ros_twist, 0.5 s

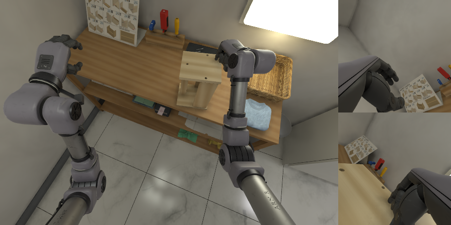R 715 -220 1065, 33 14 -93, 91 20 35, 0, tips 21 44 80, 20 48 125, 5 44 74, -11 40 66, -27 37 59. L 581 293 1213, 74 4 -67, -67 9 -74, 36, tips 15 -21 124, 23 -72 125, 5 -73 125, -13 -72 122, -34 -74 110. Base. Head 0 66. Camera 220 0 1571, 41 0 -91, 0 -100 0

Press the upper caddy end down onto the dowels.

right_twist: {linear: {x: -0.007, y: 0.001, z: -0.028}, angular: {x: 0.00, y: 0.00, z: 0.00}}
right_gripper: {position: 0.000}
right_thumb: {thumb_x: 0.000, thumb_y: 0.000, thumb_z: 0.000}
right_index: {index_x: 0.000, index_y: -0.002, index_z: -0.001}
right_middle: {middle_x: 0.000, middle_y: 0.000, middle_z: 0.000}
right_ring: {ring_x: 0.000, ring_y: 0.000, ring_z: 0.000}
right_little: {little_x: 0.000, little_y: 0.000, little_z: 0.000}
left_twist: {linear: {x: 0.000, y: 0.000, z: 0.000}, angular: {x: 0.00, y: 0.00, z: 0.00}}
left_gripper: {position: 0.036}
left_thumb: {thumb_x: 0.000, thumb_y: 0.000, thumb_z: 0.000}
left_index: {index_x: 0.000, index_y: 0.000, index_z: 0.000}
left_middle: {middle_x: 0.000, middle_y: 0.000, middle_z: 0.000}
left_ring: {ring_x: 0.000, ring_y: 0.000, ring_z: 0.000}
left_little: {little_x: 0.000, little_y: 0.000, little_z: 0.000}
cmd_vel: {linear: {x: 0.000, y: 0.000}, angular: {z: 0.000}}
head: {pan: 0.00, tilt: 0.00}
